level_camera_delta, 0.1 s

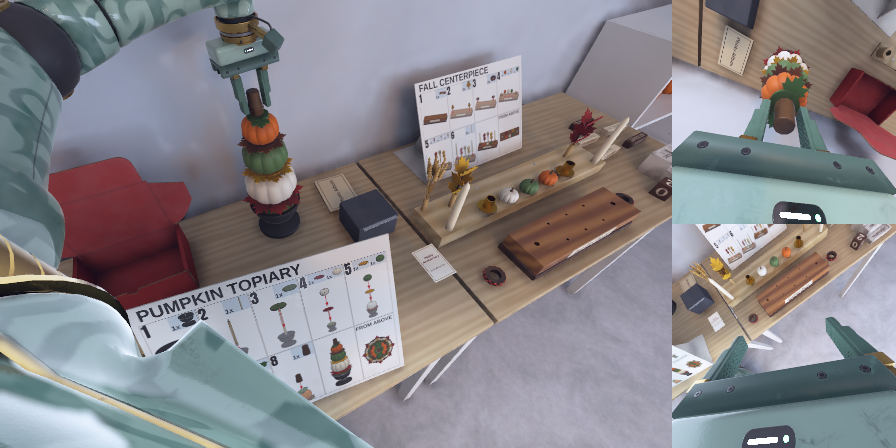R 597 265 207, -1 76 64, 100 0 3, 110. L -160 326 587, 1 100 1, -80 2 -60, 37. Base. Head 33 50. Camera 1473, 0 77 64, 100 0 0

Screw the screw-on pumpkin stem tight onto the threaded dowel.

R500500500500500500499 L500500499500457500479 B500500500
